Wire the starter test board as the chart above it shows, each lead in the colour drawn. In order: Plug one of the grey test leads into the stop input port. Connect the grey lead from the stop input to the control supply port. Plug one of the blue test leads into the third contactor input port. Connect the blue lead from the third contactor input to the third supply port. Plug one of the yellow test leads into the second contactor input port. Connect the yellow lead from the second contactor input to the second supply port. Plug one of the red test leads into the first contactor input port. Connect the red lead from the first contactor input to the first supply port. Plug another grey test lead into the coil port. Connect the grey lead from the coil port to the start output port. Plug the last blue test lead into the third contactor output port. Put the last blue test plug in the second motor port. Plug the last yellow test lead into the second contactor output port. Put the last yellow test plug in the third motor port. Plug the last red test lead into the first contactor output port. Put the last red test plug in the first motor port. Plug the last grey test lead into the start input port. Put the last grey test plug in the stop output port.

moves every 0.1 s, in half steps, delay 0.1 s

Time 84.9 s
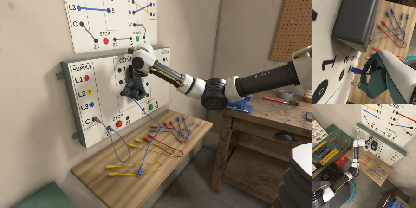C525 R465576428430570485552564557000t518536606i519556607m506543573r490540565l479539559e554561394

R498496501m500500497r500500497l501501498
R493496504t501506497i501494497m500500497l500500498
R491496508t501507496i501493496m500500497r500500497l500500498
R487496510t502508496i501492496m500500497l500500498
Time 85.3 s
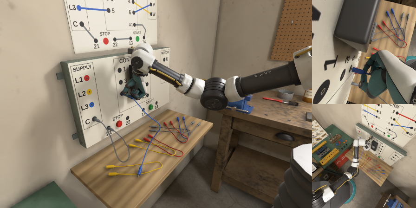C525 R464576428430570484552564556000t517537606i519556607m506543569r490540561l479540555e553561394

R485496513t502509495i501491495m500500497r500501497l500501498
R484496512t503510495i502490495m500500497l500501498
R487498510t503511494i502489494r500501498l500501498
Rm500501498r500501498l500501498
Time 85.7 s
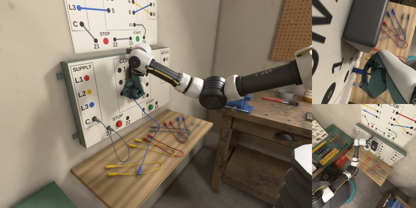C525 R463577429431570484552564556000t516538605i519555607m507543565r490541558l479541553e551559392

hold
Rm500501499r499501499
hold
hold
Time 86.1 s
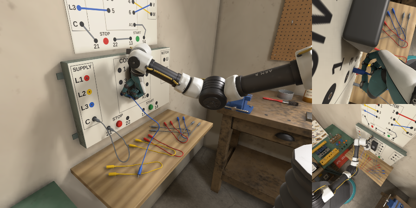C525 R463577429430570485553564556000t515538605i523556608m507545563r490542556l478542551e551559392

R495492503t504509496i498490494r500501500
R500492500t503502499i496498497m500499504r500500503l501498502
R503492498t502495501i494506499m500500506r500498508l500499504
R508492498t502492503i494508500m500498508l500498505
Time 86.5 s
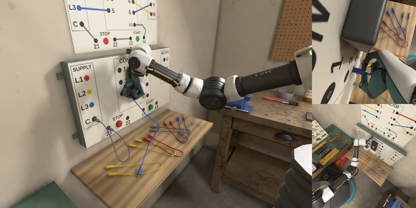C525 R463577429430570485552564556000t516537605i522557607m507544565r490542558l478540552e551559392

R517486497t503491504i497508501m500499507r500499503
R528476496t502494502i499504501m500500505r500500502l500500502
R544468489t500499499r500500502l501500502
R561470477503496501500t499500498i500501500
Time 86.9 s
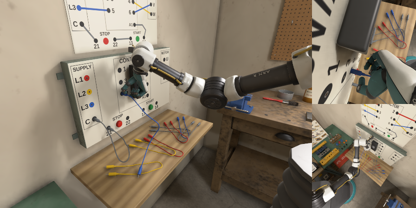C525 R466574429430570485552564556012t518528608i518565608m507543574r490540564l478539557e554560395

R561484466504488500500r500500502l501500502
R551502455509480500500r500500501
R538520449512470498500
R530532444515464498500l500500501
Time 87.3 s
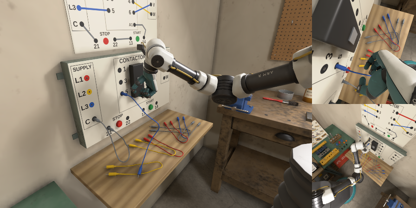C525 R477573422431571482546561564012t517528606i518566608m507544574r490540566l479539559e567561406

R528538445515462498500
R528540448513462499500
R526538453513460499500
R526540453512460500500
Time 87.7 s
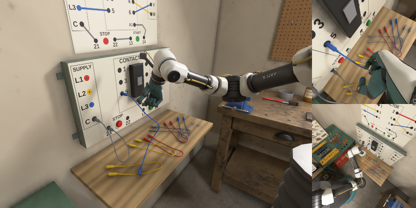C525 R482581411438574473528553580012t517528606i518566608m507544574r490540566l479539560e579562411

R525542456513460502500
R523542459513462502500
R520540463514462504500
R519538464514462504500
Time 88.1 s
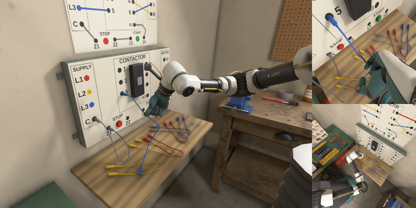C525 R488590403446576464505546589012t517528606i518566608m507544574r490540566l479539560e589560417

R518538467514460504500
R515538471512462505500
R515536473513462507500
R512536473515462506500
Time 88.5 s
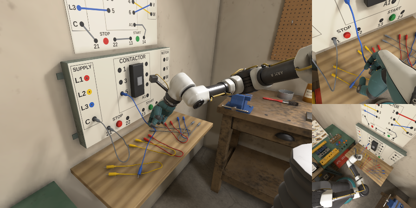C525 R491598397454578457479537591012t517528606i518566608m507544574r490540566l479539560e596557420

R510534473515462506500
R509534474515464506500
R507532475515464506500
R506534474515464506500
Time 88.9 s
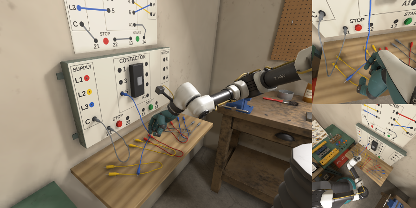C525 R494605393461580455457528586012t517528606i518566608m507544574r490540566l479539560e601560419

R507532475516464505500
R507534475516462505500
R507532475515462506500
R507532475515462506500
